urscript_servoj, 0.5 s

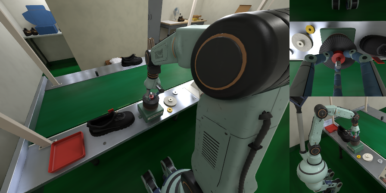R joints 13 5 103 3 61 -73, 415 -88 180, 1 0 -100, 52 86 1, 32, tips 0 -22 147, 22 13 147, -22 12 147. Torso joints 165. Base. Camera 51 169 618, 62 -35 -70, -50 -87 0
servoj([0.2197, 0.0813, 1.7926, 0.0544, 1.0695, -1.2694])
rq_move(198)
set_thumb([0.000, -0.022, 0.147])
set_index([0.022, 0.013, 0.147])
set_middle([-0.022, 0.012, 0.147])
set_torso([0.165])
set_base([0.000, 0.000, 0.0000])

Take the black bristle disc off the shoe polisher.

servoj([0.2227, 0.0680, 1.7718, 0.0567, 1.1044, -1.2716])
rq_move(231)
set_thumb([0.000, -0.007, 0.140])
set_index([0.002, 0.002, 0.137])
set_middle([-0.001, 0.000, 0.136])
set_base([0.000, 0.000, 0.0001])
